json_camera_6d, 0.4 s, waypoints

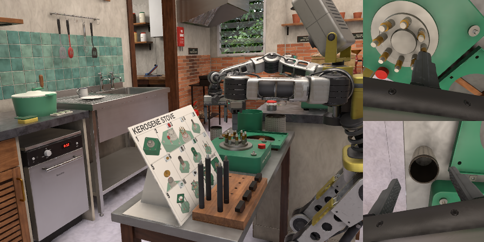R 172 -9 1572, 4 98 20, 99 -1 -16, 83. L 233 27 1365, 4 98 20, 2 -20 98, 0. Base. Camera 1207, -4 -98 -20
{"right": {"position": [0.172, -0.009, 1.572], "rotation": [0.154, -0.205, 0.966, 0.987, -0.012, -0.160], "gripper": 0.083}, "left": {"position": [0.233, 0.027, 1.365], "rotation": [-0.999, 0.034, 0.028, 0.020, -0.200, 0.980], "gripper": 0.000}, "base": [0.000, 0.000, 0.000]}

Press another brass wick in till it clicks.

{"right": {"position": [0.172, -0.009, 1.572], "rotation": [0.154, -0.205, 0.967, 0.987, -0.012, -0.160], "gripper": 0.083}, "left": {"position": [0.233, 0.044, 1.369], "rotation": [-0.999, 0.033, 0.026, 0.019, -0.200, 0.980], "gripper": 0.000}, "base": [0.000, 0.000, 0.000]}
